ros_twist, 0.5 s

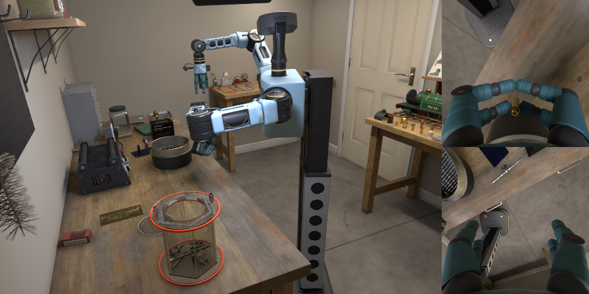R 438 -334 299, -1 0 -100, 1 -100 0, 112, tips 19 -66 131, 19 66 131, -19 66 131, -19 -66 131. L 382 37 65, -5 2 -100, 49 87 0, 0, tips 19 7 108, 19 -7 108, -19 -14 109, -19 13 108. Base. Camera 139 1324 642, 12 -92 -38, -99 -11 -6

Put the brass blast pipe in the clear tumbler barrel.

right_twist: {linear: {x: 0.000, y: 0.000, z: 0.000}, angular: {x: 0.00, y: 0.00, z: 0.00}}
right_gripper: {position: 0.112}
right_thumb: {thumb_x: 0.000, thumb_y: 0.000, thumb_z: 0.000}
right_index: {index_x: 0.000, index_y: 0.000, index_z: 0.000}
right_middle: {middle_x: 0.000, middle_y: 0.000, middle_z: 0.000}
right_ring: {ring_x: 0.000, ring_y: 0.000, ring_z: 0.000}
left_twist: {linear: {x: -0.020, y: 0.244, z: 0.059}, angular: {x: 0.00, y: -0.03, z: 0.22}}
left_gripper: {position: 0.000}
left_thumb: {thumb_x: 0.000, thumb_y: 0.006, thumb_z: 0.003}
left_index: {index_x: 0.000, index_y: -0.008, index_z: 0.004}
left_middle: {middle_x: 0.000, middle_y: -0.006, middle_z: 0.003}
left_ring: {ring_x: 0.000, ring_y: 0.006, ring_z: 0.003}
cmd_vel: {linear: {x: 0.000, y: 0.000}, angular: {z: 0.000}}
